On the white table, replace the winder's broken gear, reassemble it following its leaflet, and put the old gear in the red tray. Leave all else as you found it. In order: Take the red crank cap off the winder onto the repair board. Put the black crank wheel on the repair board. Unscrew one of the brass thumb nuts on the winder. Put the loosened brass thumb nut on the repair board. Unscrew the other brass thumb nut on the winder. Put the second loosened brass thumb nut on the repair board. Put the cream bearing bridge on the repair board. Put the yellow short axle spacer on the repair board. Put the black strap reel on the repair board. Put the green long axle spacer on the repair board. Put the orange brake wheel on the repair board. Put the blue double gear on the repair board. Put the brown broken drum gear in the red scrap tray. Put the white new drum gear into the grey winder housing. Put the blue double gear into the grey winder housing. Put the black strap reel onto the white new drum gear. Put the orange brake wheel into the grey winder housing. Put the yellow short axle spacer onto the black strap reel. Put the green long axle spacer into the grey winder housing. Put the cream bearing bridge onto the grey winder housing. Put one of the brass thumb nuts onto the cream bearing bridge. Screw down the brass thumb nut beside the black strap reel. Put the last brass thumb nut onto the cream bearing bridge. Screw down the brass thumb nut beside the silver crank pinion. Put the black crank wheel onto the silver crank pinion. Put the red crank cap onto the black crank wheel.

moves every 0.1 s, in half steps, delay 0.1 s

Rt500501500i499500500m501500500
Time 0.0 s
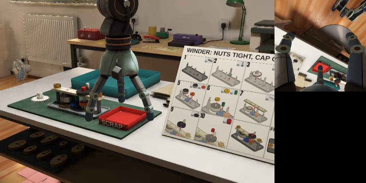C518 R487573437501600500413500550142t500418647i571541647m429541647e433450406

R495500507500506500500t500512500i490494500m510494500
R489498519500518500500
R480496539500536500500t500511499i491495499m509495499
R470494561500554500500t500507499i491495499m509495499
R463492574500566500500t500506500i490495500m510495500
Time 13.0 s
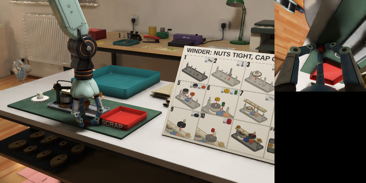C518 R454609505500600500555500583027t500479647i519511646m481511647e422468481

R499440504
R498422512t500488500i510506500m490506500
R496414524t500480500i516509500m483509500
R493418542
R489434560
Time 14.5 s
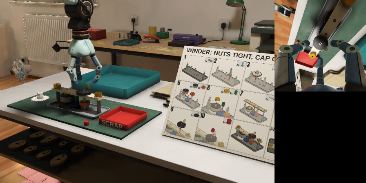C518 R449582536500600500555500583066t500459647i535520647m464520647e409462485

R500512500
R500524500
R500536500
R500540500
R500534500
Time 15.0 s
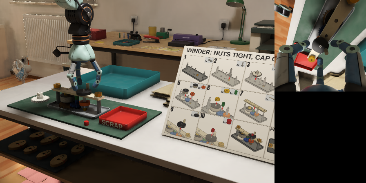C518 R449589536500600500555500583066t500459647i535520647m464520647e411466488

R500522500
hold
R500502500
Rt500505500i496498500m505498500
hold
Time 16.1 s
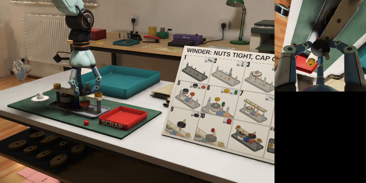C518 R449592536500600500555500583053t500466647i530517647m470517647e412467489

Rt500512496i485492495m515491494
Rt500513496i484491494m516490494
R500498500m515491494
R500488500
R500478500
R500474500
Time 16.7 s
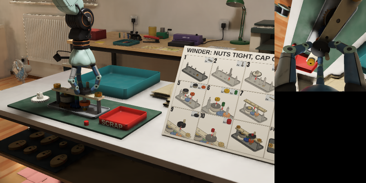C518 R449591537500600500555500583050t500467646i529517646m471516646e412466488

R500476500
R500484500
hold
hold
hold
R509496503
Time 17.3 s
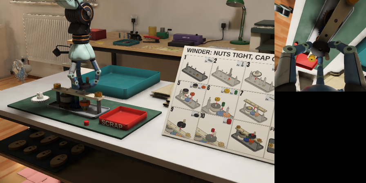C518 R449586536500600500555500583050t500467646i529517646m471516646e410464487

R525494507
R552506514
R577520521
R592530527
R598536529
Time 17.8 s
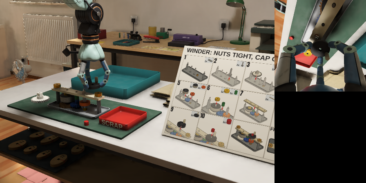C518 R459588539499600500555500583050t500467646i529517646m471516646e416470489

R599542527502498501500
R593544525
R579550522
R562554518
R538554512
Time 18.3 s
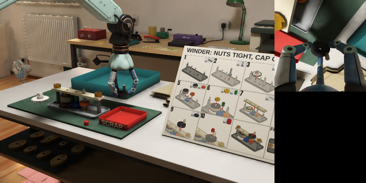C518 R484599546498600500554501584050t500467646i529517646m471516646e431492494

R519546507
R508532503
R502520501500500500500
R500510500
hold
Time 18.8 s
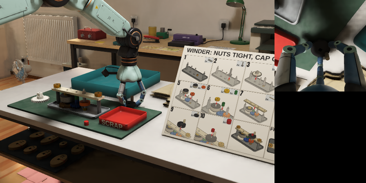C518 R490609548498600500554501584050t500467646i529517646m471516646e435504496

hold
hold
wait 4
Rt500506499i492495498m508495498
Rt500499500i499500500m501500500
Rt500498500i502501500m498501500
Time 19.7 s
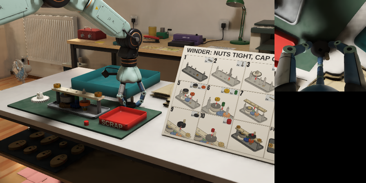C518 R489610548499600500554501584052t500466647i530517647m471517646e435504496

Rt500496500i503502500m496502500
R500502500t500494500i505503500m494504500
Ri505503500m493504500
Ri503502500m493504501
Rm493504501
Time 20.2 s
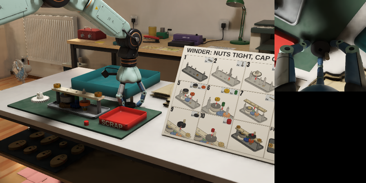C518 R489610548499600500554501584064t500459647i535520647m467520646e435504496

R500494500500504500500m494503501
R500482500500508500500m494503501
R500466500500526500500t500512500i490494500m509495500
R497454497498556499500m510494500
R490446492498584499500t500512500i489494500m511494500
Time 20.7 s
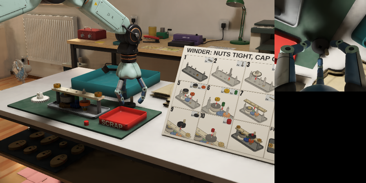C518 R489605548499600500566501575058t500465647i531518647m465520647e435501496

R482438485498602499500i495498500m506496500
R474438478498610499500i497498500m505497500
R467442473497614501500i499499500m502499500
R460450471499614502500t500505498i494497498m506497498
R455456467498614499500t500501500i499500500m503499500
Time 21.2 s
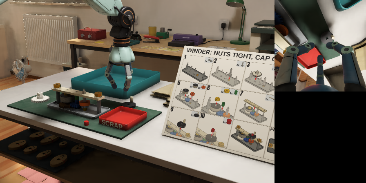C518 R483589542499600500599501486040t500473647i524513647m474515647e429485491

R450462461498614499500t500499500m502499500
R448466460497614501500
R446476460497614501500
R447488458497612501500
R455506465500604500500
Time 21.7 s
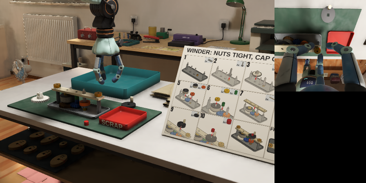C518 R469581532500600500536500407037t500473646i523513647m477514647e419468484

R470524477500590500500
R484532486497570501500
R494528494497548501500
R498516499500526500500
hold
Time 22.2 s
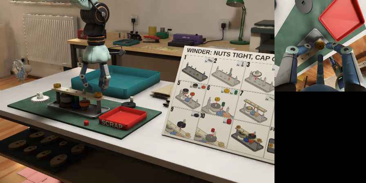C518 R463587527500600500471500404037t500473646i523513647m477514647e417465482

R500502500500502500500
hold
R500500500
R500504500
R501516498
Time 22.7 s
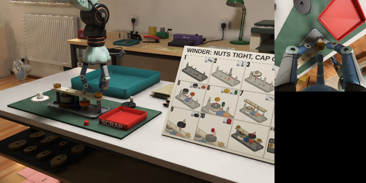C518 R463587527500600500469500405037t500473646i523513647m477514647e417466483

R503522499
R502522501
R500514500
hold
hold
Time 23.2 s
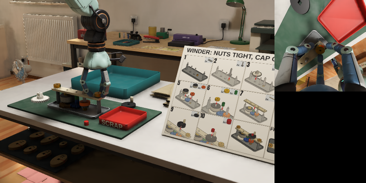C518 R463592527500600500469500405037t500473646i523513647m477514647e419468484

R500500500t500505500i496497500m504497500
hold
Rt500505500i496497500m504497500
Rt500505500i495497500m505497500
Rt500505500m505498500
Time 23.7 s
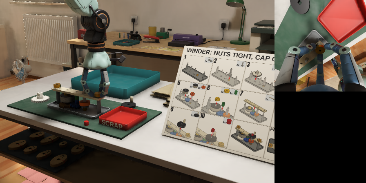C518 R463592527500600500469500405028t500478646i519511647m481511647e419468484

Rt500505500i495498500m501500500
Rt500502499i497498498m504498498
Rt500507497i490494495m511494495
Rt500509495i488493493m514492493
hold
hold
Rm512493494
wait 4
R502498501
hold
hold
R502498501500476500500t500510495i487492493m514491492
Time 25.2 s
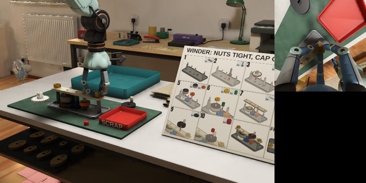C518 R463592527500600500469500405022t500481646i516509646m483510647e419468484

R500498500500448500500t500512495i485491492m516490491
R500498500500418500500i485490491m517490490
R500498500500396500500t500510495i488491493m515492492
R500498500500388500500t500509496i490492494m514493493
R500498500502382501500t500511495i489491493m515493492
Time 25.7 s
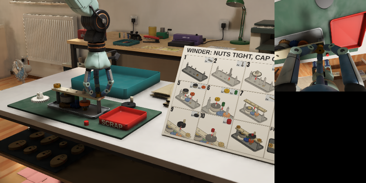C518 R463592527500600500545500411022t500481646i515509646m482509646e419468484

R500498500502382501500t500512494i487490492m517492491
R501498498500384500500t500513494i486490492m517491491
R500498500500384500500
R500498500502384501500
R501498498502382501500
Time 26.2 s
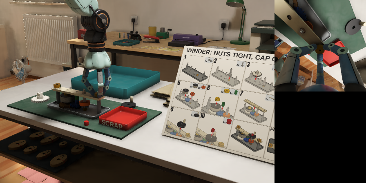C518 R463592527500600500599500489021t500481646i515509646m483509646e419468484

R501498498500386500500
R501498498500384500500
R501498498500384500500
R501498498500384500500
R503498499500382500500
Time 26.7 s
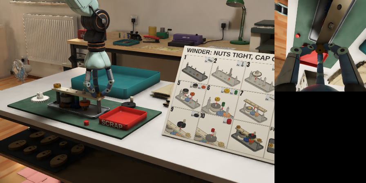C518 R463592527500600500557500582021t500481646i516509646m484509646e419468484

R503498499500382500500
R503498499500384500500
R503498499502384501500
R503498499502384501500
R503498499501382498500
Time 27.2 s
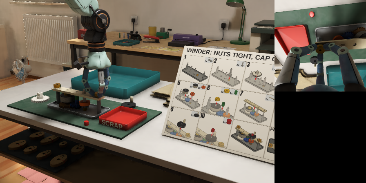C518 R463592527500600500453499588021t500482646i516509647m484510646e419468484

R502498501501384498500i484489491m515490492
R502498501500384500500
R503498499500390500500
R503498499500408500500
R502498501500434500500t500509496i488492493m512492494
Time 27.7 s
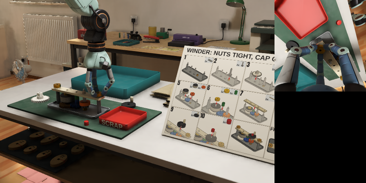C518 R463592527500600500400500502021t500482646i516509647m483510647e419468484

R502498501500464500500t500503499i496497498m504497498
Rt500499500i501500500m499501500
R502498501501498498500t500497500i503501500m498502500
Rt500495500i505502500m497502500
Rt500494500i506502499m496502499
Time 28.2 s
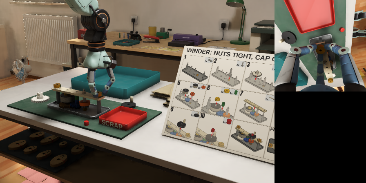C518 R463591527500600500402500479028t500479646i519511647m480512647e419468484

Rt500496500
Ri502501500m498501500
R498500499500504500500
R500500500500524500500
R500500500500550500500
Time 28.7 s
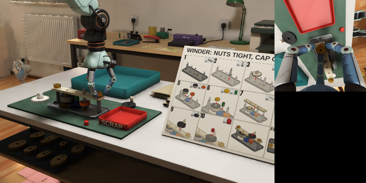C518 R463591527500600500401500483036t500475646i523513646m477513647e418468484

R500502500500580500500
R500500500500606500500
R500500500500616500500
R500500500500616500500
R500500500500618500500
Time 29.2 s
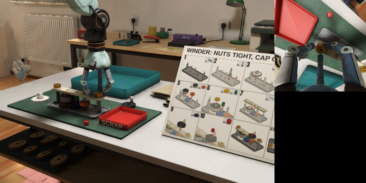C518 R463591527500600500423500564036t500475646i523513647m477513647e418468484

R500500500499614502500
R500500500499616502500
R500500500500616500500
R500500500500618500500
R500500500500616500500
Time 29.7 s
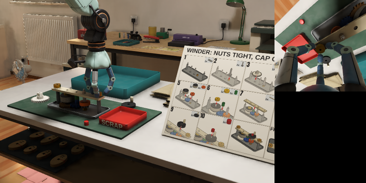C518 R463591527500600500520500598036t500475646i523513647m477513647e419468484

R501500498498618499500
R500500500498616499500
R500500500500614500500
R500500500500616500500
R500500500500618500500
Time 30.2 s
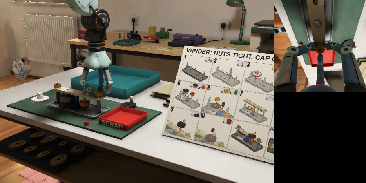C518 R463591527500600500599500517036t500475646i523513647m477513647e419468484

R500500500500618500500
R500500500500618500500
R500500500500618500500
R500500500500616500500
R500500500498618499500
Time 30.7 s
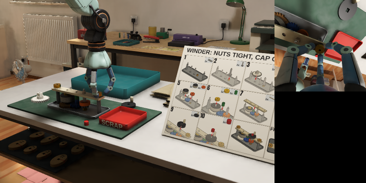C518 R463591527500600500568500427036t500475646i523513647m477513647e419468484

R500500500498616499500
R500500500500610500500
R500500500500594500500
R500500500500566500500t500504500i496498500m505497500
R500500500500536500500
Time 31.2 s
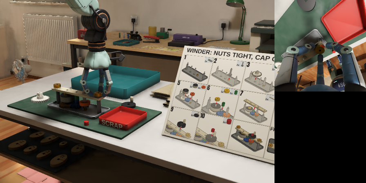C518 R463591527500600500474500404034t500476646i522513647m478513647e419468484

Rt500504500i496498500
Rt500504500i496498500m505497500
Rt500504500i496498500m505497500
Rt500504500i496497500m500499499
Rt500501500i499499500m502498499
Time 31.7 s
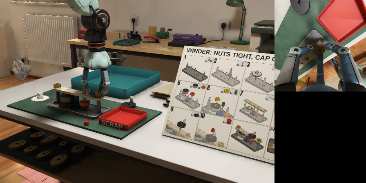C518 R463591527500600500469500405024t500481647i517510647m482511648e419468484

Rt500505498i493496497m509495496
Rt500509496i489494494m515491493
Ri488494494
Rt500509496
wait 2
R500500500500476500500t500508496i490495495m512492494
R500500500500448500500i490496495m512493494
R500500500500418500500t500507497i491496496m512493495
R500500500500396500500m512494495
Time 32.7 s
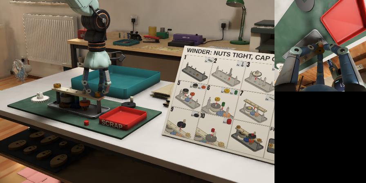C518 R463591527500600500487500401021t500481646i516509646m483510647e419468484

R500498500500386500500
R500500500500384500500t500508496i490495495m513493493
R501500498502382501500t500510496i489494494m514493493
R501500498502382501500m515492493
R501500498502384501500m514493493
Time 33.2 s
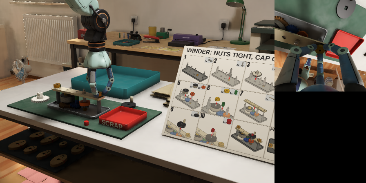C518 R463591527500600500585500447021t500481646i516508646m483509647e419468484

R501498498500382500500
R501498498500382500500
R501500498500384500500
R501500498502382501500
R503498499502384501500
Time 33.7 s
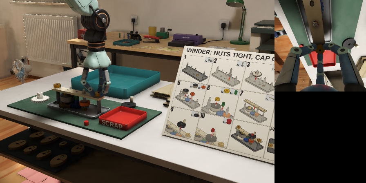C518 R463591527500600500591500541021t500481646i516508646m484509647e419468484

R503498499500384500500
R503500499501384498500i487495494m512492494
R503500499502382501500
R503498499500384500500
R504498499500382500500
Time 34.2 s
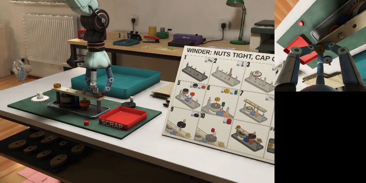C518 R463591527500600500506500600021t500482646i516509646m484510647e419468484

R504500501500382500500
R504500501502384501500
R502498501503386499500
R502498501503384499500
R502500501500386500500
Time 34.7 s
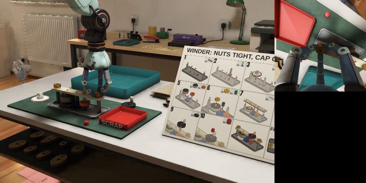C518 R463591527500600500414500552021t500482646i516509646m484510647e419468484

R502500501500408500500
R501500503500432500500t500507497i490495496m510493496
R501500503500464500500t500502499i497498499m503498499
Rt500499500i501500500m499500500
R500500500t500497500i503501500m497501500
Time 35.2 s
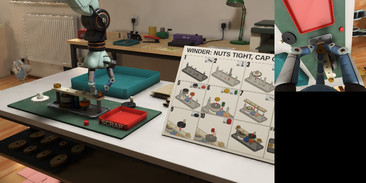C518 R463591527500600500402500479023t500482646i517510647m483511648e419468484

Rt500495500i504502500m496502500
R500500500t500493500i505503499m495503499
Rt500495500i503502500m497502499
Rt500498500
R500500500500504500500
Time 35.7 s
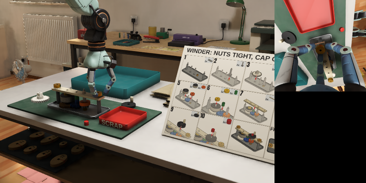C518 R463591527500600500402500480035t500474646i522513646m478513647e419468484

R500500500500524500500
R500500500500550500500
R500500500500578500500
R500500500500602500500
R500500500498612499500
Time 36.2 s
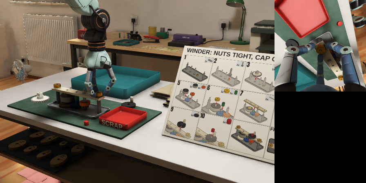C518 R463591527500600500401500515035t500475646i522513647m478513647e419468484

R500500500498614499500
R500500500500612500500
R500500500500616500500
R500500500500614500500
R500500500500616500500
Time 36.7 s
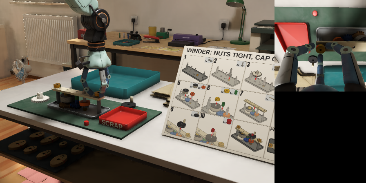C518 R463591527500600500475500597035t500475646i522513647m478513647e418468484

R500500500500614500500
R500500500500614500500
R500500500500612500500
R500500500499616502500
R500500500499614502500
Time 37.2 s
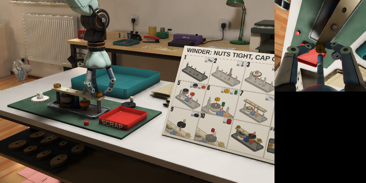C518 R463591527500600500572500569035t500475646i522513647m478513647e419468484

R500500500500616500500m500499500
R500500500500616500500
R500500500500614500500
R500500500498614499500
R500500500498616499500
